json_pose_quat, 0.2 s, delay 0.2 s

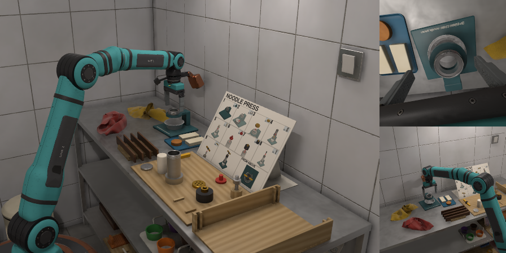R 742 446 131, 0 0 -100, -28 96 0, 110. Camera 171 -1348 767, 32 87 -37, 94 -34 0
{"arm": {"position": [0.742, 0.446, 0.131], "rotation": [0.001, -0.139, 0.990, -0.001], "gripper": 0.110}}

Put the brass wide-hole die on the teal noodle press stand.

{"arm": {"position": [0.726, 0.341, 0.156], "rotation": [0.000, -0.180, 0.984, -0.001], "gripper": 0.076}}
